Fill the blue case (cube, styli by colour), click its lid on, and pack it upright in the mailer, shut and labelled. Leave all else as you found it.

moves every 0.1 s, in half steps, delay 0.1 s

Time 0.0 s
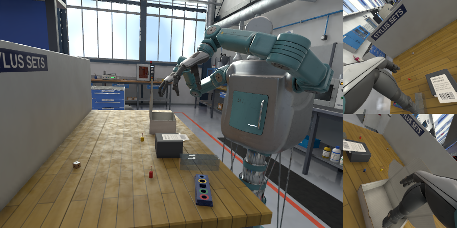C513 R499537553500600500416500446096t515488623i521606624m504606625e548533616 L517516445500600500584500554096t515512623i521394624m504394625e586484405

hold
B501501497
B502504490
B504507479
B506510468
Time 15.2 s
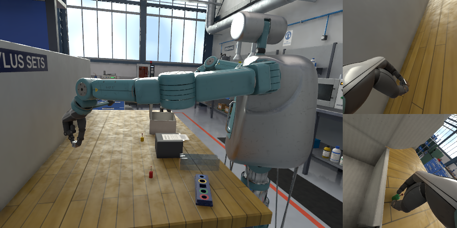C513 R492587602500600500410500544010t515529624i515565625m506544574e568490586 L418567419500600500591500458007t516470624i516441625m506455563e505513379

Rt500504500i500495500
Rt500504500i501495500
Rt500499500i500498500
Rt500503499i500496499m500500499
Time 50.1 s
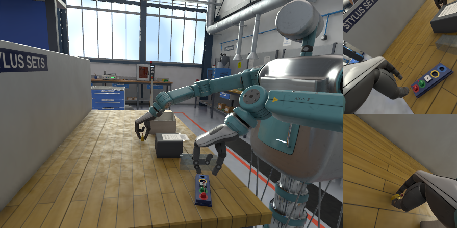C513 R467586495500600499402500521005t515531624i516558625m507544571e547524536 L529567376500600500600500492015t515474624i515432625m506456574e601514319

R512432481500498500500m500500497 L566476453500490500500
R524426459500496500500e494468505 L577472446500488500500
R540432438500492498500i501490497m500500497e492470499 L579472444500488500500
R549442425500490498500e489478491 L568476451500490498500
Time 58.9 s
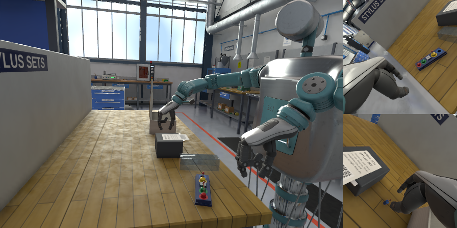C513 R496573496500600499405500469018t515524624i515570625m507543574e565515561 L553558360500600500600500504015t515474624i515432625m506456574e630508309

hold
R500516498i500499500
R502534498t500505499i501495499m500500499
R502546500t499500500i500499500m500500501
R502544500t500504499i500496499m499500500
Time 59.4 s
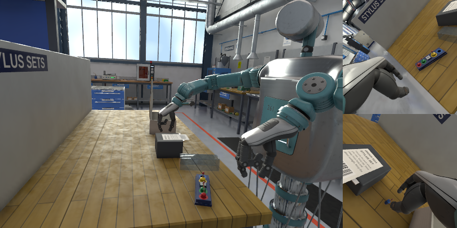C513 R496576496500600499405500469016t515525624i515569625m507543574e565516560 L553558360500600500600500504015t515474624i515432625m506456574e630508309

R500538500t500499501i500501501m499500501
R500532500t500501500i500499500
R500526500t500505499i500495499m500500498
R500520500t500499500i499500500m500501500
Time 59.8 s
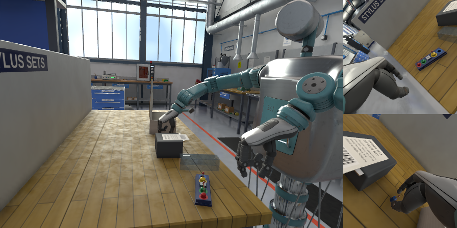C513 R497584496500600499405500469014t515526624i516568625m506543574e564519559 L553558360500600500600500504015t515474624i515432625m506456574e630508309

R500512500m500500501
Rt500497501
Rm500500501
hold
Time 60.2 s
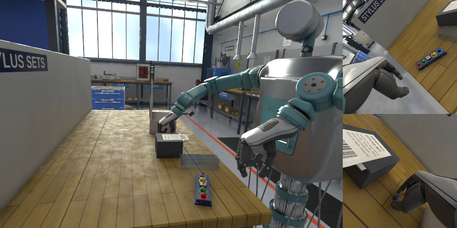C513 R497587496500600499405500469015t515526624i515568625m506543574e564520559 L553558360500600500600500504015t515474624i515432625m506456574e630508309

hold
Rt500505500i500495500
hold
Rt500505500i500495500
Rt500504500i501495500
Rt500504500i501495500
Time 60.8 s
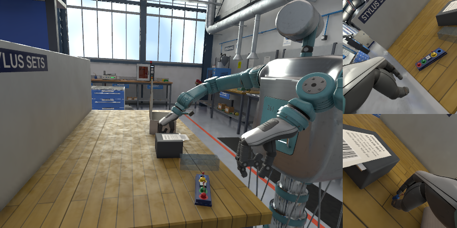C513 R497587496500600499405500469007t515531624i515563625m506543574e564520559 L553558360500600500600500504015t515474624i515432625m506456574e630508309

Rt500504500i501495500
Rt500504500i500495500
Rt500501500i500498500
Rt500504498i500496498m500500499
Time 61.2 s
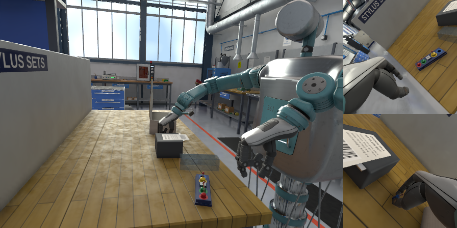C513 R496587496500600499405500469002t515534625i516558626m506543574e564520559 L553558360500600500600500504015t515474624i515432625m506456574e630508309

Rt500508497i501492497m500500497
R500488500
R500468500t501508498m500500497
R501444494m500500497
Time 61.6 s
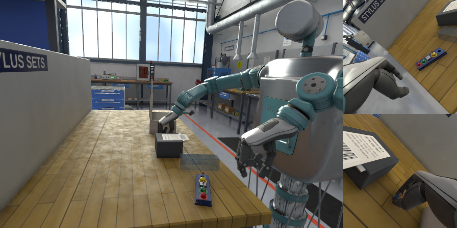C513 R496584496500600499405500469001t515535624i516557625m506544572e565519559 L553558360500600500600500504015t515474624i515432625m506456574e630508309

R506422483t501508498m500500497e496468504
R513412467500502500500i501492497m500500497
R521416444500506500500m500500497
R528434421500506498500m500500497
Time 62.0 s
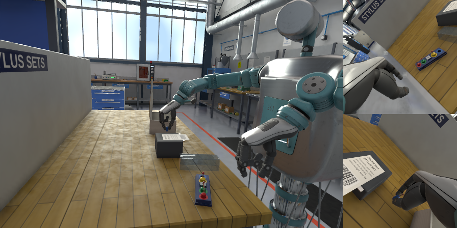C513 R499567489500600499404499471001t515535624i516557625m506544568e562514559 L553558360500600500600500504015t515474624i515432625m506456574e630507309

R535456404500506498500t501509497m500500497
R538478396502506500500 L500500500
R539492392502506500500m500500497e438514426
R539498390500506500500e439512416
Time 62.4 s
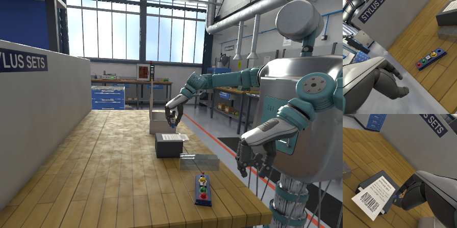C513 R508561468500600500403500475001t515535624i516557625m506544565e550516545 L553558360500600500600500504015t515474624i515432625m506456574e630507309

R537500392e444510405
R539500392500504500500m500501499
R539500392500506500500
R539500392500506500500
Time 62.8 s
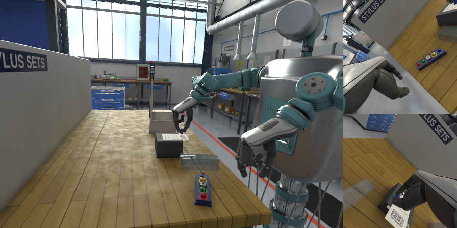C513 R516561445500600500402500479001t515535624i516557625m506545563e540519524 L553558360500600500600500504015t515474624i515432625m506456574e630508309

R539500392500506500500
R539504392498506500500e486506383
R540512394498504500500e497504386
R536524400500504500500
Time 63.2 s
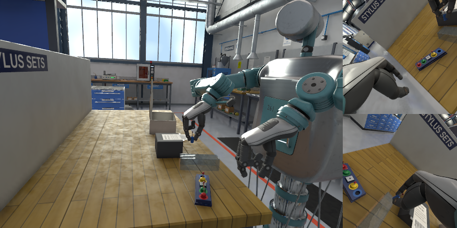C513 R525562422500600499401500483001t515535624i516557625m506545563e537521499 L553558360500600500600500504015t515474624i515432625m506456574e630507309

R535542408500506500500
R527548427
R519542452498502500500
R510528475498502500500
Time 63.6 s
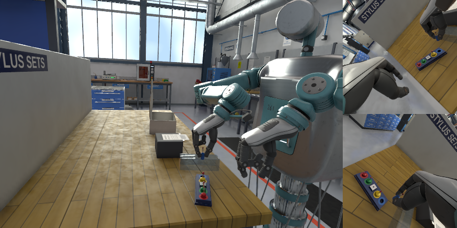C513 R531570407500600500401500486001t515535624i516557625m506545563e541525484 L553558359500600500600500504015t515474624i515432625m506456574e630507309

R503514490
hold
R500500500
hold
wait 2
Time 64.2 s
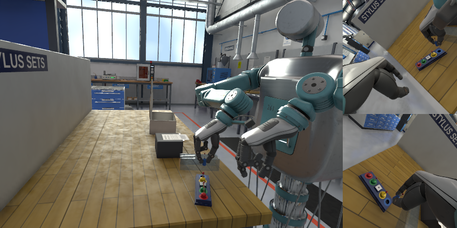C513 R532572405500600499401500487001t515535624i516557625m506545563e542527481 L553558360500600500600500504015t515474624i515432625m506456574e630507309

R500520500
R498540498e504512500
R498548498
R500540500
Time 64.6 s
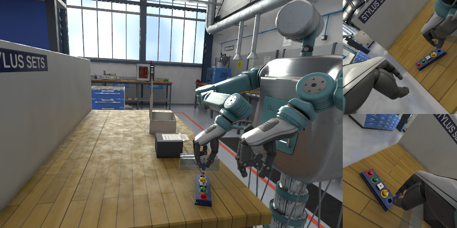C513 R531578405500600499401500487001t515535624i516557625m506545563e543528481 L553558360500600500600500504015t515474624i515432625m506456574e630507309

R502524500
R500510500
hold
hold
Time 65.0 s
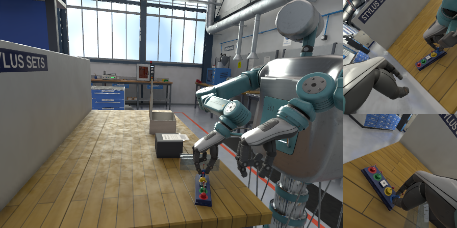C513 R531582405500600499401500487001t515535624i516557625m506545563e544531481 L553558360500600500600500504015t515474624i515432625m506456574e630507309

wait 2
R500504500
R498510500
R498512500t502508498
R500510500
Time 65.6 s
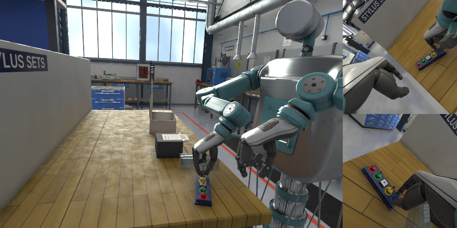C513 R531584405500600499401500487001t515535624i516557625m506545563e544532481 L553558360500600500600500504015t515474624i515432625m506456574e630507309

R500506500
hold
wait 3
Lt500501501i500498501m500500501
Lt500509502i500489502m499499510
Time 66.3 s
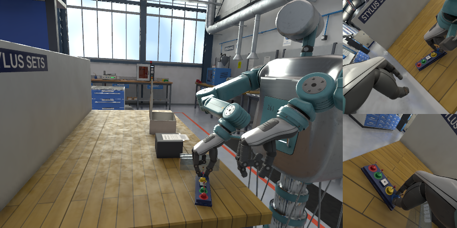C513 R531585405500600499401500487001t516535624i516557625m506545563e544532481 L553558360500600500600500504015t515474624i515432625m506456574e630507309

Lt500522502i503477502m498487534
Lt500531499i506470499m499458547
Lt500529497i506476497m500446539
Li506485497m502452517
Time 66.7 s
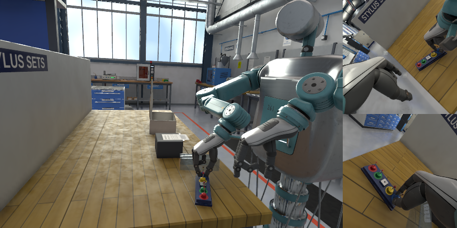C513 R531585405500600499401500487001t516535624i516557625m506545563e544532481 L553558360500600500600500504065t515499626i519405627m504433618e630507309

Li504493498m502473502
Lm501488499
hold
hold
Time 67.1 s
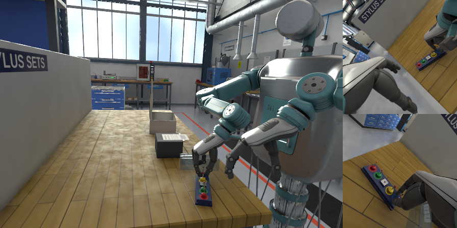C513 R531585405500600499401500487001t516535624i516557625m506545563e544532481 L553558360500600500600500504096t515512623i524395624m506395626e630507309

hold
Rt501507498i501493498 Lt500494501i500505501m500502499
Rt500503499i500497499 Lt500488501i500510501m500507499
Rt500499500i500501500 Lt500484501i500514501m500512500
Rt500499500i500501500 Lt500492500i500512500m500513500
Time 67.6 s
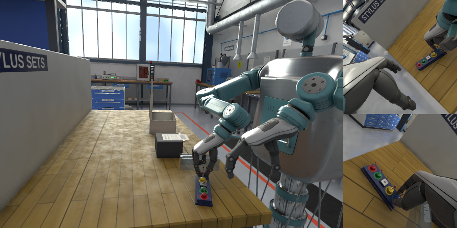C513 R531585405500600499401500487002t515534624i516557625m506545563e544532481 L553558360500600500600500504088t515503624i524402626m506398625e630507309

Rt500498500i500502500 Lt500494500i500504500m500506500
Rt500498500i499503500 Li500503500m500505500
Rt500496500i499506500m500500501 Lt500495500i500501500m500501500
Rt500493500i499509500m500501503 Lt500492500i500503500m500503500
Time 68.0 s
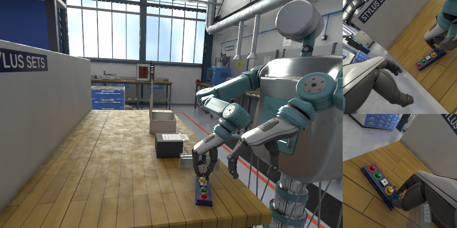C513 R531585405500600499401500487007t515531624i516560625m506545563e544532481 L553558360500600500600500504069t515495624i524411626m506409625e630507309

Rt500494500i499509500m500499507 Lt500499500i500499500m500501500
Rt500497500i500507500m500499504 Lt500503500i500500499m500502500
Ri500505500m500499506 Lt500504500i500499500
R500484500m500499505 L497502510500506500500i500501500
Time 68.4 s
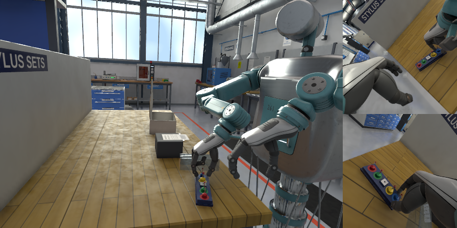C513 R531585405500600499401500487016t515526624i515570625m506544569e544532481 L553558360500600500600500504068t515494624i524411625m506411625e630507309

R500464502i500498500m500499504 L492504525500516500500
R502446516500494500500m500500502 L488506541500526500500
R505440534500488500500i500496500m500500502e478468540 L485508552500534500500
R510452559500478500500e475470571 L484508560500538500500
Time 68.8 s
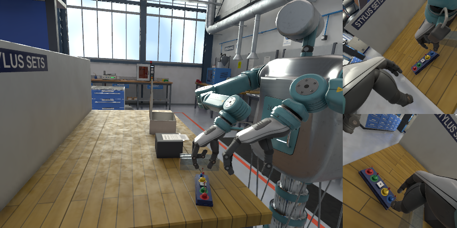C513 R532576407500600499401500484015t515526624i515569625m506543573e543530483 L551559366500600500599500490068t515494624i524412625m506411625e626508310

R512470581502468500500e480478600 L482508562500538500500
R513480593502464500500e490482618 L482508560500538500500
R513482593500464500500e500480623 L482508560500538500500
R515482593500464500500 L484508560500538502500
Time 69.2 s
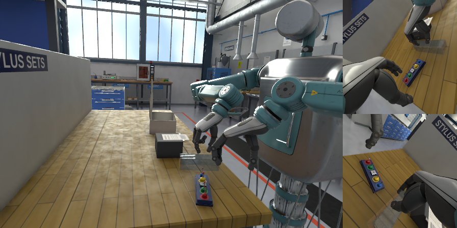C513 R534570424500600499407499462014t515526624i515567625m506543574e538524502 L547561378500600499593499462068t515494624i524412625m506411625e616510312

R515484593502464498500 L482508560502540502500
R513484593502464498500 L482510560502540500500
R513482593500464498500 L482510560500538500500e444500528
R513482593500464500500 L484508560500538500500
